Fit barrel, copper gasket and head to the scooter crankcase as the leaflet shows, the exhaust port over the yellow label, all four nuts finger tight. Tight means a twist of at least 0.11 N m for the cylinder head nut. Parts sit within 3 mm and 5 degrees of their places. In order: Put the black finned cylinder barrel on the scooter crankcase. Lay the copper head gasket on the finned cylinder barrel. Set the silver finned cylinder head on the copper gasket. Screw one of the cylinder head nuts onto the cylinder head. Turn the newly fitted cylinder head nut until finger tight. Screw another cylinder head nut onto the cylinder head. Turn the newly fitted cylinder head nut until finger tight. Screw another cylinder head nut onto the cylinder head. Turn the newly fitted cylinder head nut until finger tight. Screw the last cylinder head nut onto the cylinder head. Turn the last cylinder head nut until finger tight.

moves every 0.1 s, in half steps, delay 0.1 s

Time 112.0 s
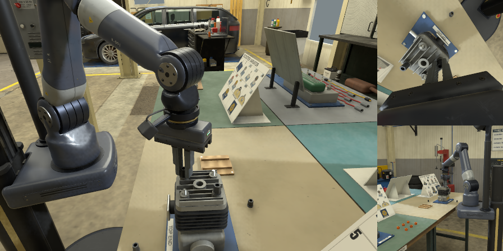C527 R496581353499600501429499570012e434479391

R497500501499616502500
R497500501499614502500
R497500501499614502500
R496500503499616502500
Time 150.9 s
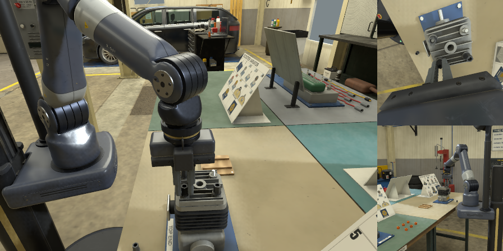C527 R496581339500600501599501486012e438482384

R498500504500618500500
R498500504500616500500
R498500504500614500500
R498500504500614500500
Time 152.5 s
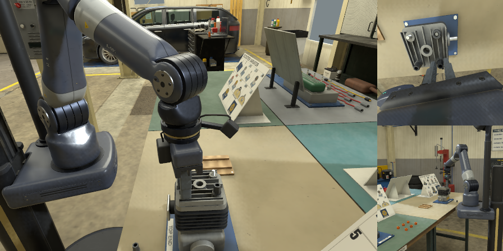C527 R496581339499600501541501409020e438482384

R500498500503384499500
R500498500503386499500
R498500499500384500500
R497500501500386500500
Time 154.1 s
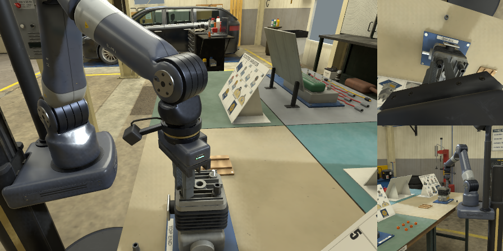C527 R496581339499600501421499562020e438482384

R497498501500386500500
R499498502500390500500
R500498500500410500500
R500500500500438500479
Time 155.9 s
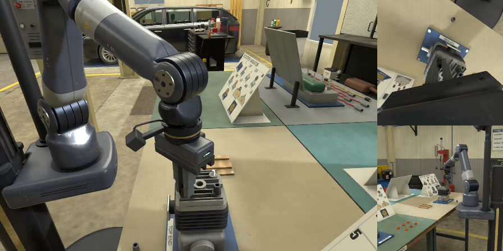C527 R496581339499600500456499590012e438482384

R496500503500618500500
R496500503500620500500
R496500503500618500500
R496500503500618500500
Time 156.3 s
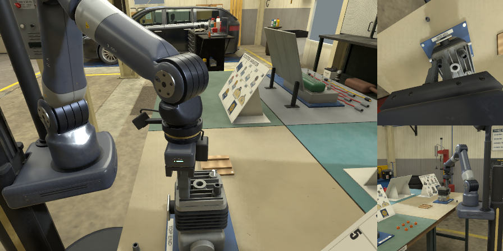C527 R496581339499600501542500591012e438482384

R496500503500618500500
R496500503500618500500
R496500503500618500500
R496500503500616500500
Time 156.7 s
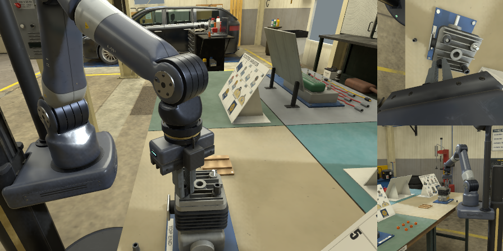C527 R496581338499600501593500536012e438482384

R498500504500604500500
R498500504500588500500
R498500504500576500500
R498500504502566501500
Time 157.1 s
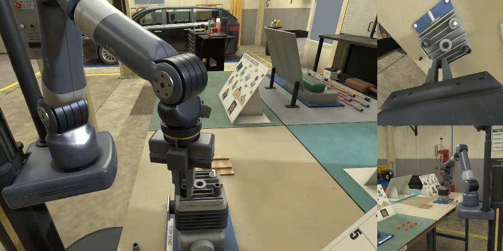C527 R496581338500600501593501464012e438482384

R498500504500552500500
R498500504500542500500
R498500504502532501500
R498500504502526501500
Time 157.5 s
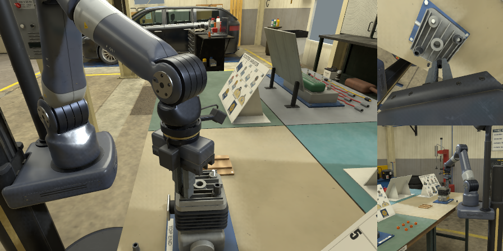C527 R496581338500600501573501432012e438482384

R498500504500516500500
hold
hold
R498500504502512501500
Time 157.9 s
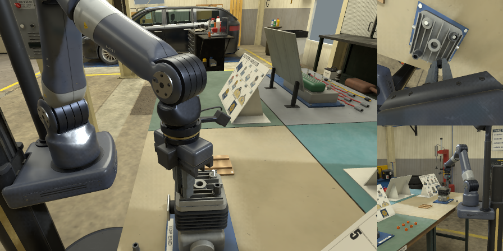C527 R496581338500600501568501427012e438482384

R498500504502520501500
R498500504500520500500
R498500504500516500500
R498500504502510501500
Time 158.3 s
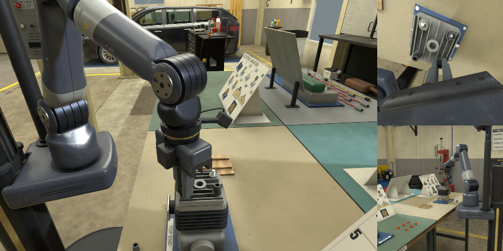C527 R496581339500600501559501419012e438482384

hold
hold
R498500504500502500512
hold
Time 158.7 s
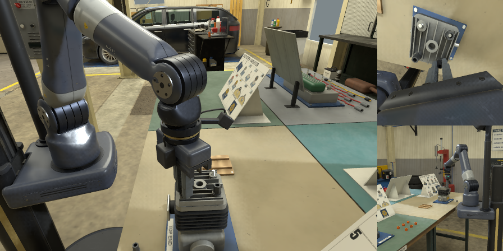C527 R496582339500600501558501418016e438482384

R499498502
hold
R500492500
R500480500
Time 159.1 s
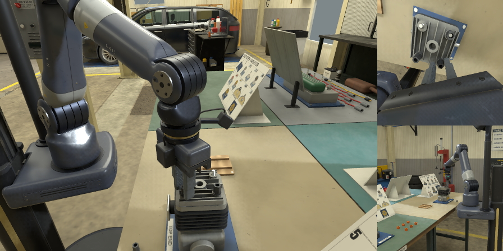C527 R496581339500600501557501418024e437482385

R494464499500492500506
R482446500500478500500
R469448500500456500500
R454468497500432500500
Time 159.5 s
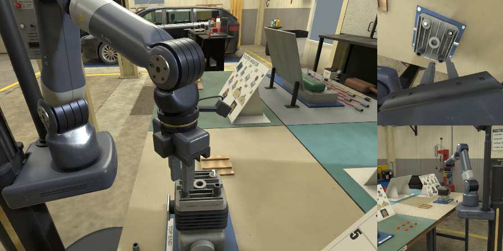C527 R493572339500600501567501425030e432479388

R448500496500418500500
R454526497500414500500
R460544499499412502500
R462550499499414502500
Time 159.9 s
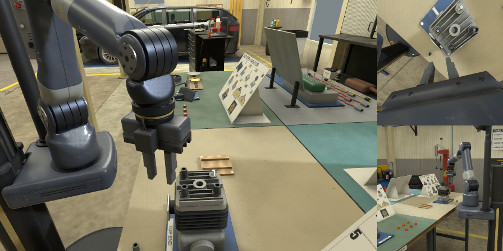C527 R482576338499600501599501487030e428478389

R465552498500414500500
R465554498500412500500
R462554499500412500500
R462552499500412500500
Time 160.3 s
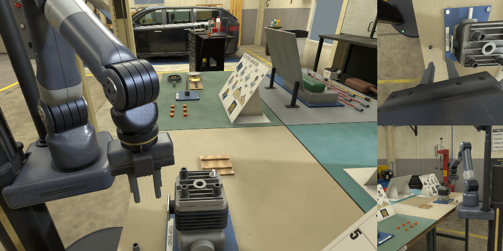C527 R474588337500600501586500550030e428479386

R462560499499414502500
R467574499499418502500
R473580500500432500500
R482582500500456500500
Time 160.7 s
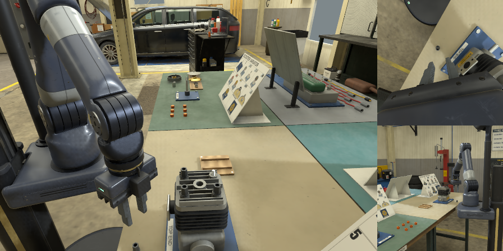C527 R467603337499600501543500590030e431482380

R491570500500480500500
R498546499500494500500
R499524502
R499508502
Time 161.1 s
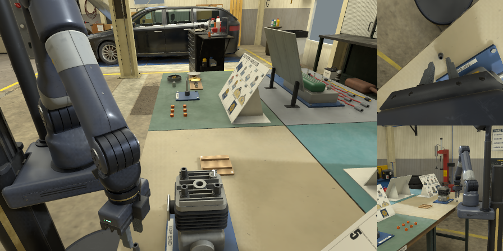C527 R466614337499600501534500594030e436486373

hold
hold
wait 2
R499506502498500499500
R499516502
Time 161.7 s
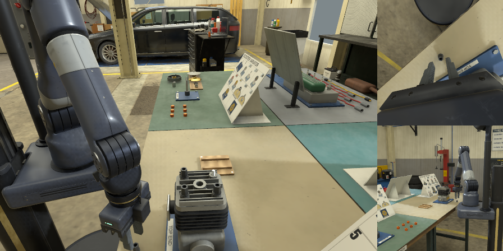C527 R466616337499600500535500594030e436486373

R499528502
R501536503
R501530503
R499520502
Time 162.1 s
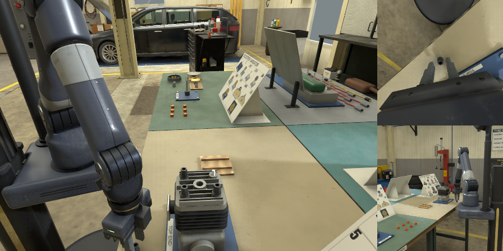C527 R466622337499600500535500594030e440490369

hold
hold
R500500500
R500500500498500499477
hold
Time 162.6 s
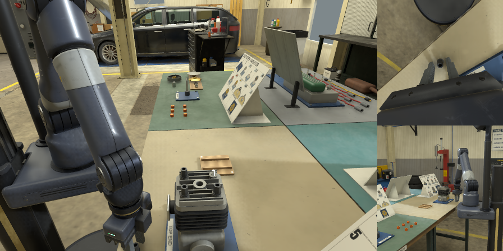C527 R466623337500600500535500594030e440490369

R499500502
hold
hold
hold
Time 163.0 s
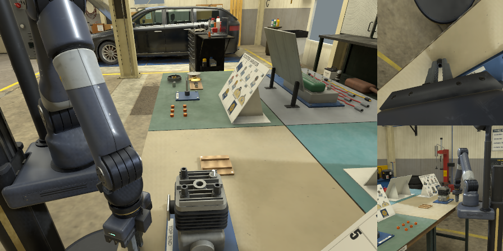C527 R466623337500600499535501594012e440490369

R499500502500500500495
hold
hold
R500500500
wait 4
R500488500
R500474500500496500500
R507458504500480500500
R517442507500462500500
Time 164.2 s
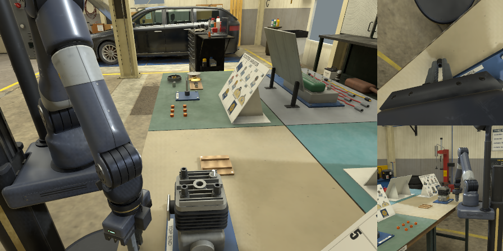C527 R467618337500600499528501596012e438487372

R526428511502442501500
R534420513501424503500
R536418514499418502500
R536418514500418500500
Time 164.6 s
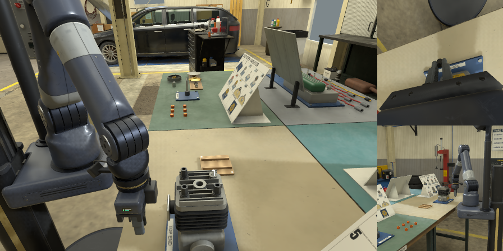C527 R474601340499600499476501597012e433481382

R535416511502418501500
R535418511502418501500
R536418512500416500500
R536420514500418500500
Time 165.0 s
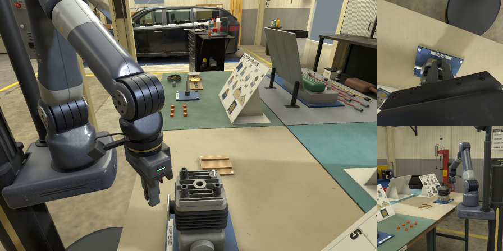C527 R481583343500600500423500564012e428478390

R540430514500418500500
R546440515500416500500
R555460520502416501500
R562480523502418501500
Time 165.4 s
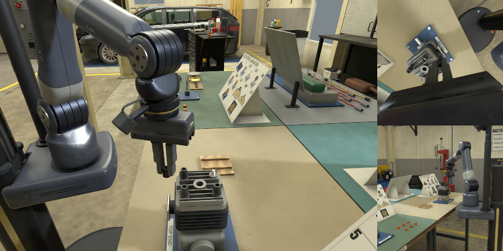C527 R492570346500600500400500505012e429478392

R570502525500418500500
R574516527500418500500
R569522524501430498500
R555522520501444498500
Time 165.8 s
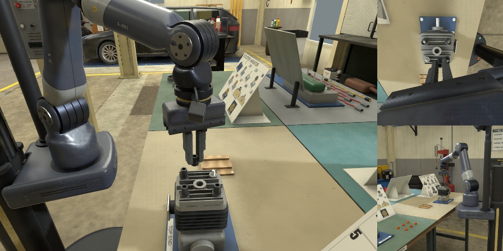C527 R507572352499600500414499449012e439481390

R532522512501466498500
R512522506501486498500
R502512501
R498502499500500500500
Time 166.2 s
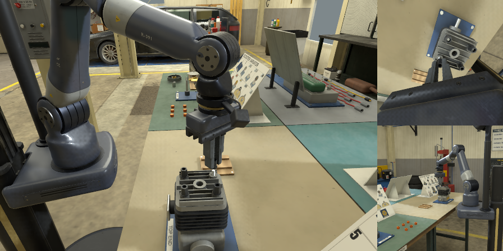C527 R512576353500600501424500435012e443483389

hold
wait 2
R499502502
R499504502
R498506499499500502500
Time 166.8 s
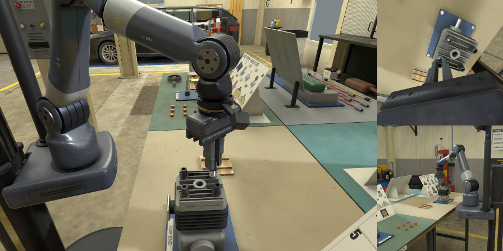C527 R512577353500600501424500436012e444484389

R498508499
R499510502
R499510502
R498510499
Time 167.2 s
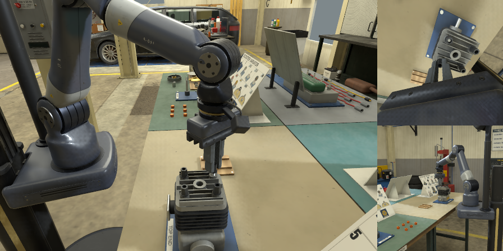C527 R512579353499600500424499436012e445484389

R498506499
hold
hold
R498504499500530500500
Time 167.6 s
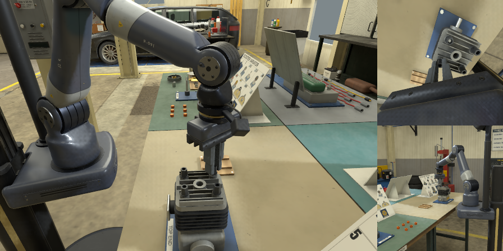C527 R512579353499600500422499438012e445484389

R498502499500562500500
R498502499498588499500
R498502499498604499500
R498502499500610500500
